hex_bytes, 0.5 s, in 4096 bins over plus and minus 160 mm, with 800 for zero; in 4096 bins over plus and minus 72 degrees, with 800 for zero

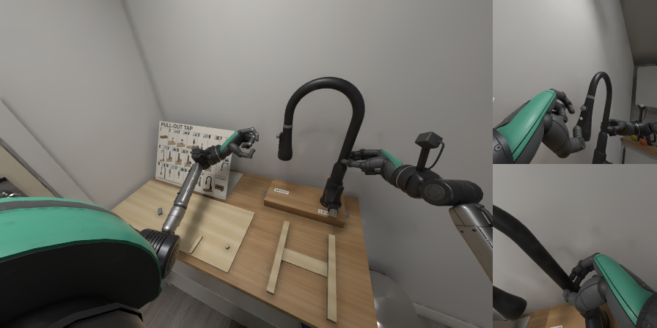R 299 307 417, -68 40 61, 67 -1 75, 18, tips 22 29 124, 23 63 125, 6 61 124, -10 41 61, -22 40 55. L 25 286 497, 92 13 -37, -35 69 -64, 14, tips 17 -26 107, 18 -68 108, 7 -44 70, -10 -40 61, -21 -39 56. Base. Head 32 31. Camera 1339, -3 59 81, 100 5 0

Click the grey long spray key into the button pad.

800800800800800800F64800800800800800800800800800800800800800800800740CF53AF6555E27EAD9E8008008008008008007FA80281180280183F7F780080D800800800800800
